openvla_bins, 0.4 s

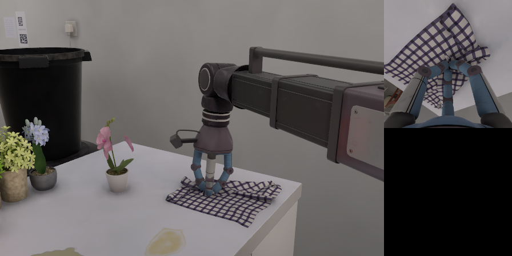R 40 135 859, -7 96 25, 12 -24 96, 6, tips 0 -7 148, 10 6 148, -12 7 147. Camera 1367, 0 -96 -28

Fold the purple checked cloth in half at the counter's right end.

129 128 128 126 128 129 0 128 127 128 130 129 129 130 126 128
